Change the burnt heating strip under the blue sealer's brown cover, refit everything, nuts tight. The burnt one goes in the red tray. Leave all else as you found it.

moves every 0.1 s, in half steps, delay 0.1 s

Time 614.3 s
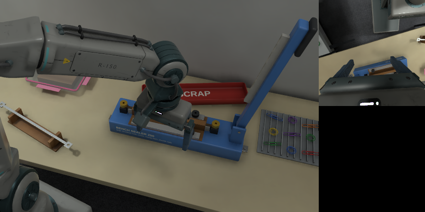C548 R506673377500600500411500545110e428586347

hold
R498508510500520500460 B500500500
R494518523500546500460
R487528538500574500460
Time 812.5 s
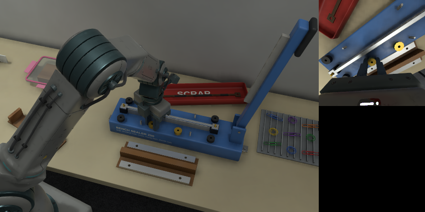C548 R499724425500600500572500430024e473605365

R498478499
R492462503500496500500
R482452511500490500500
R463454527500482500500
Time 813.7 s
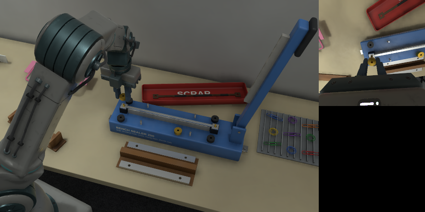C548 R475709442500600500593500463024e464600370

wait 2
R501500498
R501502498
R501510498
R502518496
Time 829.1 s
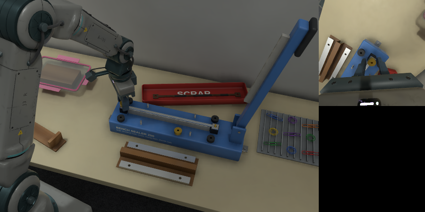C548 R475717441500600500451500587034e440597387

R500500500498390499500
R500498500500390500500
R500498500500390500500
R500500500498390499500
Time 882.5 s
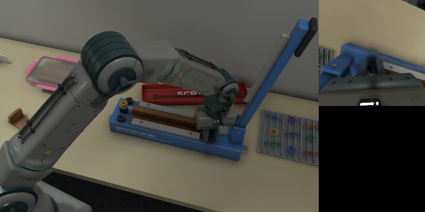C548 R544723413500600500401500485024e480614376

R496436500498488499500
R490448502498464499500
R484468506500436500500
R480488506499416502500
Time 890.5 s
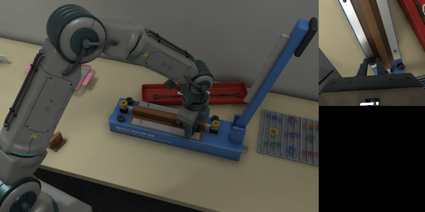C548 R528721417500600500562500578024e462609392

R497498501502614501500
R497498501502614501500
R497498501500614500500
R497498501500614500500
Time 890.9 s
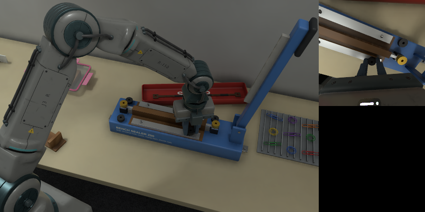C548 R528721417500600500600500507024e458611398

R497498501500612500500
R496498500500612500500
R496498500500614500500
R496498500500606500500
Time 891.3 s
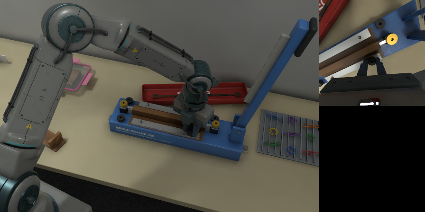C548 R528721417500600500573500432024e454615406

R497498501500568500500
hold
hold
hold
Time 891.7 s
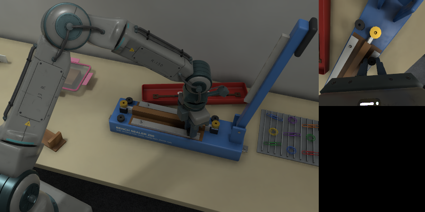C548 R528721417500600500540500408024e452618410

R497498501500500500510
R497498501500500500507
R497498501
hold
R500500500500474500500
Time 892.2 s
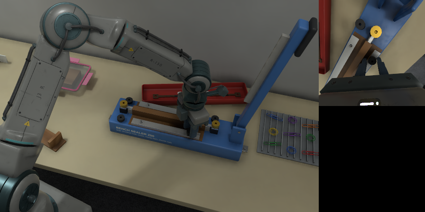C548 R528721417500600500540500408031e451618410

R501500498500432500500
R501500498500400500500
R503500499500388500500
R500498500500388500500
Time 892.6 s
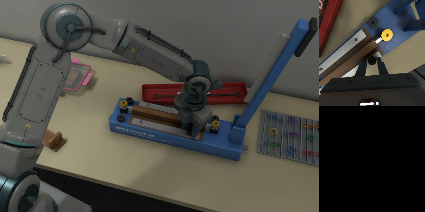C548 R528721417500600500567500426031e453615406

R500498500500388500500
R500498500500388500500
R502500501498388499500
R500500500498388499500
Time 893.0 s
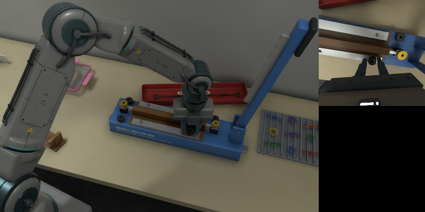C548 R528720417500600500600500510031e457611399

R500500500500388500500
R501500498500388500500
R501500498500388500500
R500498500498388499500
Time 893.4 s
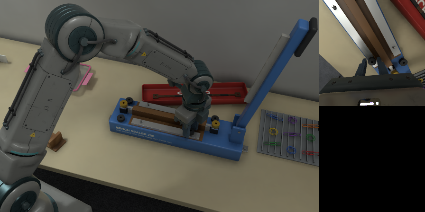C548 R528721417500600500560500580031e461609392

R498500499497388501500
R498500499497388501500
R500500500500388500500
R500498500500388500500
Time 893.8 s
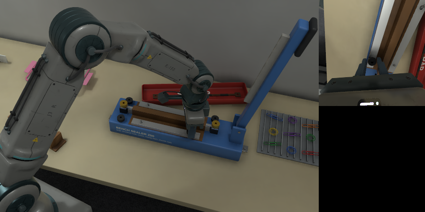C548 R528720417500600500482500598031e465607386

R500500500499388502500
R500500500497388501500
R500500500498390499500
R500500500500388500500
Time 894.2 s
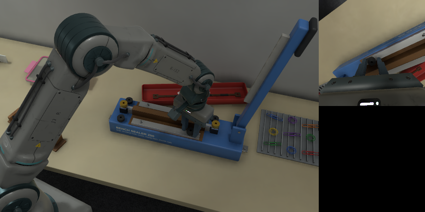C548 R528720417500600500416500554031e469607380

R500500500500388500500
R500500500500388500500
R497500501498388499500
R498502499497388501500
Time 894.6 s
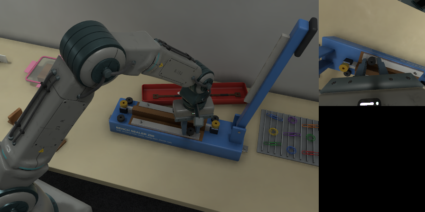C548 R528720417500600500401500485031e473607374

R500500500497388501500
R501500498500388500500
R500500500500388500500
R500500500499388502500
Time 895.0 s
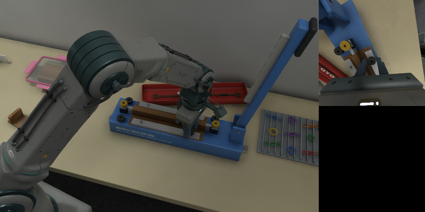C548 R528720417500600500453500412031e477608368

R500500500497388501500
R500500500498388499500
R499500502500388500500
R500502500499414502500
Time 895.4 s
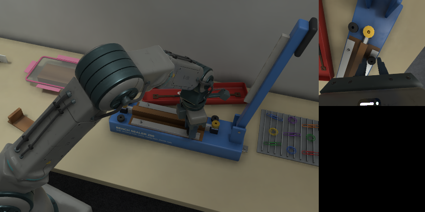C548 R528720417500600500533500406031e481610362

R501500498500458500500
R500500500500488500500
hold
R500500500
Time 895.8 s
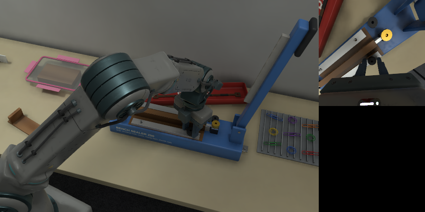C548 R528720417500600500567500426031e484612359

R500500500500502500470
hold
hold
hold
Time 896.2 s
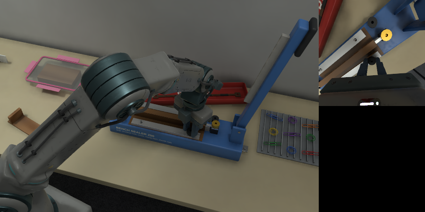C548 R528720417500600500567500426024e484612359

R499500502500524500500
R499500502502568501500
R500500500503600499500
R500500500503610499500
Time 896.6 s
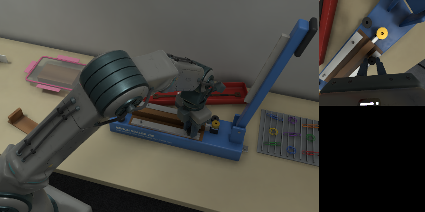C548 R528720417500600500549500413024e483611361

R500500500503612499500
R500500500502614501500
R500500500500614500500
R501500498501612498500
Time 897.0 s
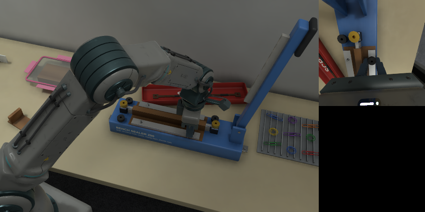C548 R528720417500600500469500405024e478609367

R499500497501612498500
R499500497503612499500
R499500497503612499500
R499500497500612500500
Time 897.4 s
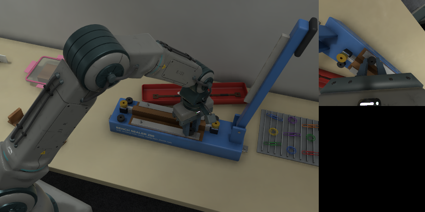C548 R528720418500600500409500458024e474607373

R499500497500612500500
R497500497500612500500
R497500497500612500500
R497500497500612500500
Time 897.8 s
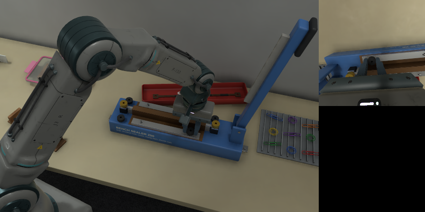C548 R528721418500600500408500538024e470607379

R497500497500612500500
R496500498500612500500
R496500498502612501500
R496500498502612501500
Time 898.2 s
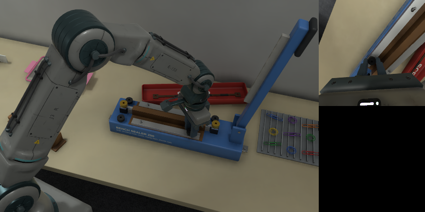C548 R529721417500600500466500594024e466607385

R496500498502612501500
R496500498502612501500
R496500500502612501500
R496500500502612501500
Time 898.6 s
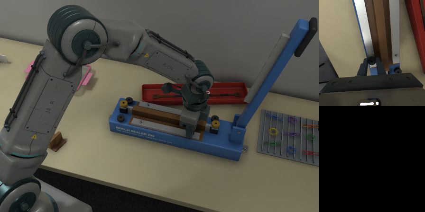C548 R529721417500600500546500589024e462609391

R497500501502612501500
R497500501502612501500
R497500501503612499500
R497500501503612499500
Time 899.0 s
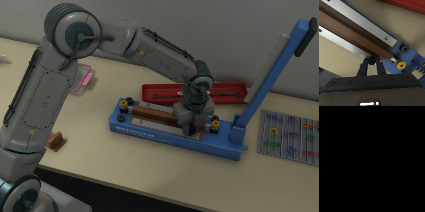C548 R528721417500600500596500527024e458611398

R499500502500612500500
R499500502500612500500
R499500502500612500500
R499500502500612500500
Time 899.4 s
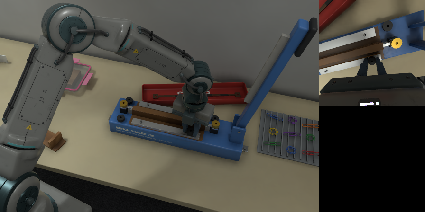C548 R528721417500600500585500447024e454615405

R499500502500586500500
R500500500500544500500
hold
hold
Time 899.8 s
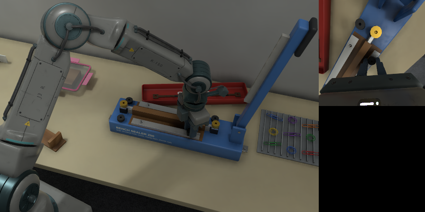C548 R528721417500600500540500408024e451618410

R500500500500498500510
R500500500500498500506
hold
R500500500
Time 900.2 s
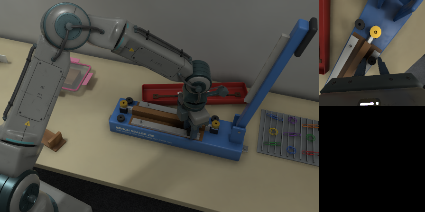C548 R528721417500600500540500408029e451618410

R500500500500492500500
R500500500500454500500
R501500498500414500500
R501500498500392500500
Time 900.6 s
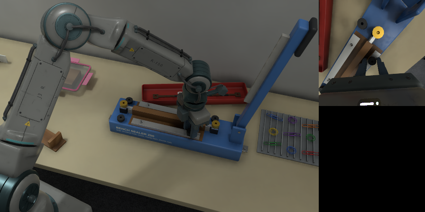C548 R528721417500600500546500411030e452618409

R500500500500388500500
R499500502500388500500
R500498500500388500500
R500500500500388500500
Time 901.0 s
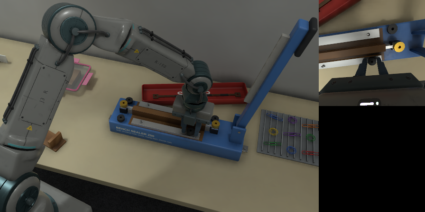C548 R528721417500600500598500478030e456613402

R500500500500388500500
R500500500498388499500
R501498498498388499500
R500500500500388500500
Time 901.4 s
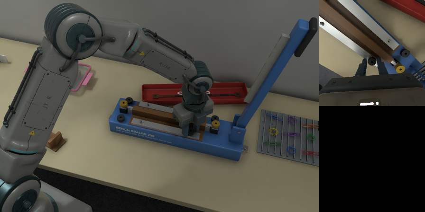C548 R528721417500600500582500557030e460610395

R500500500499388502500
R500500500497388501500
R500500500498388499500
R500500500500388500500
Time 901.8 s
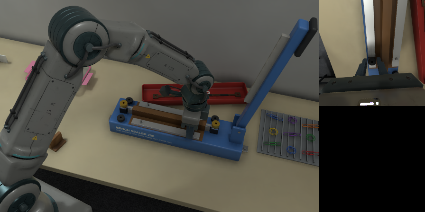C548 R528721417500600500514500599030e464608389

R501498498500388500500
R500498500500388500500
R500500500497388501500
R500500500497388501500
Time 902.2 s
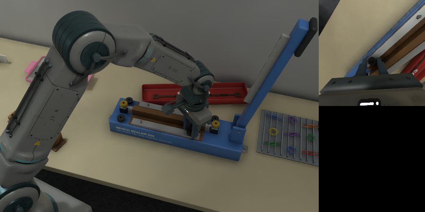C548 R528721417500600500436500577030e468607382

R500500500500388500500
R500500500500390500500
R500500500498390499500
R500502500498388499500
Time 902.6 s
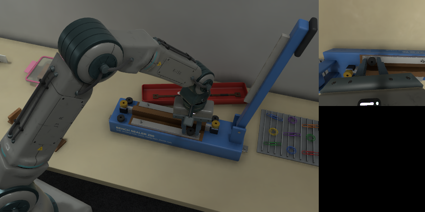C548 R528721417500600500400500506030e472607376

R500500500499388502500
R500500500499388502500
R500500500498388499500
R498500499498388499500
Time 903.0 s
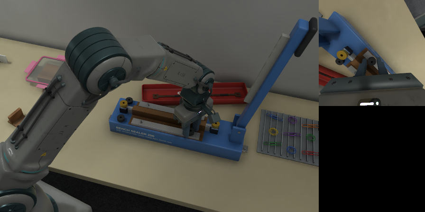C548 R528721417500600500428500431030e476608370

R498500499499388502500
R500500500499388502500
R502500501500388500500
R500500500500388500500
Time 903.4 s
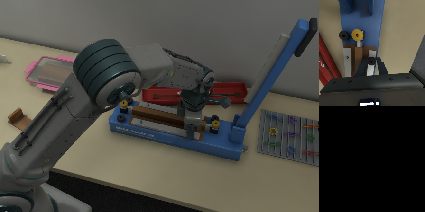C548 R528721417500600500492500400030e480610364

R501502498497396501500
R500500500498434499500
R499500502500476500500
hold
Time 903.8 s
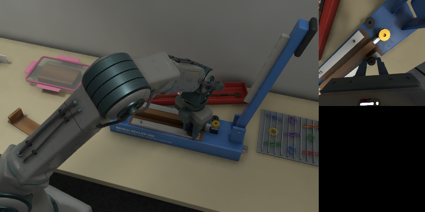C548 R528721417500600500565499424030e484612359

hold
R501500498500500500470
hold
hold
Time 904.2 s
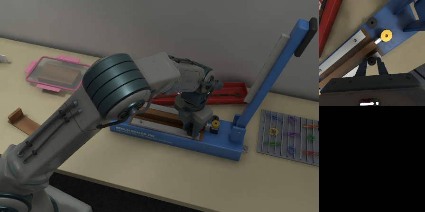C548 R528721417500600500567500425024e484612359

hold
R501500498500508500500
R501500498500546500500
R501500498500588500500
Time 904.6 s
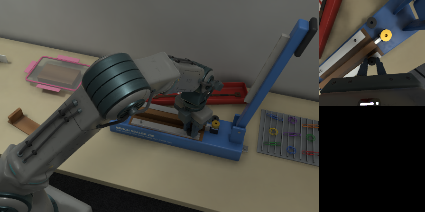C548 R528721417500600500562500422023e484612359

R500500500503610499500
R501500498503614499500
R501500498501614498500
R501500498500612500500
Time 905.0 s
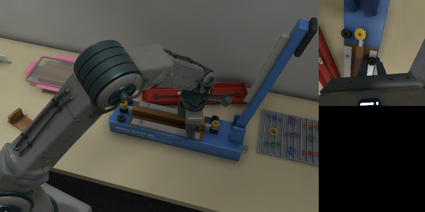C548 R528721417500600500489500401023e480610364

R501498498501612498500
R501498498501612498500
R501498498501614498500
R501498498501614498500
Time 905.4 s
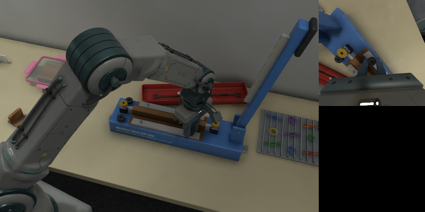C548 R528721417500600500419499441023e476608371

R501498498501612498500
R501498498501612498500
R501498498501612498500
R501498498501612498500
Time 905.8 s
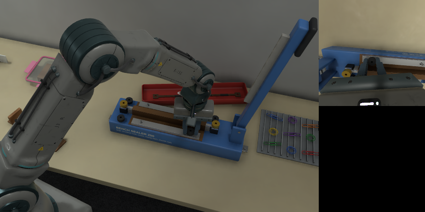C548 R528721417499600500402499520023e472607377

R501498498501612498500
R501498498501614498500
R501498498501614498500
R501498498501612498500
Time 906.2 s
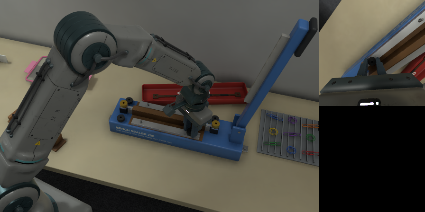C548 R528721417500600500440500580023e468607383

R501500498500612500500
R501500498500612500500
R501500498501612498500
R501500498501612498500
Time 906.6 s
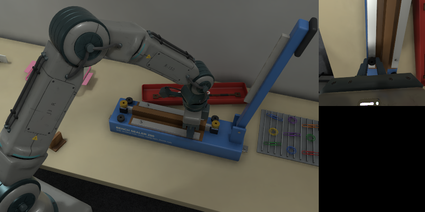C548 R528721417500600500528500596023e464608389

R501500498503614499500
R501500498503614499500
R501500498500612500500
R501500498500612500500
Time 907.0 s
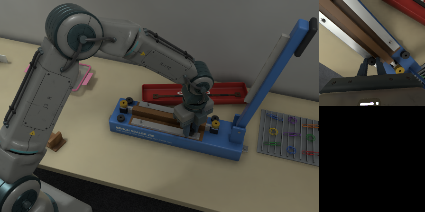C548 R528721417500600500590500544023e460610396

R501500498500612500500
R501500498500612500500
R501500498500614500500
R501500498500606500500
